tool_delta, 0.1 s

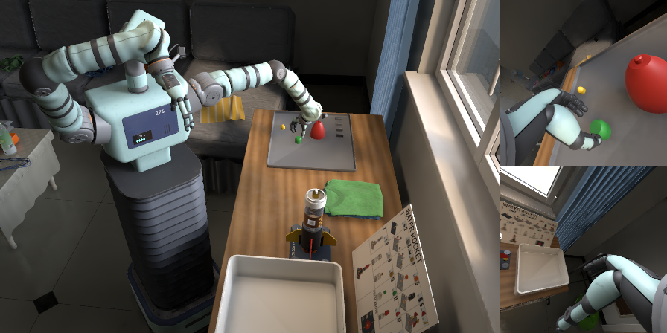R -190 598 935, 0 100 0, 54 0 -84, 81, tips 13 -10 103, 18 89 104, 3 90 105. L 206 1187 1691, 0 100 0, 56 0 -83, 43, tips 13 -11 104, 18 -67 105, 4 -68 105. Base. Camera 1242, -1 63 77, 100 2 0

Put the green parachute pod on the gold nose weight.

R500500500 L501501503500500500499t500500500i500500500
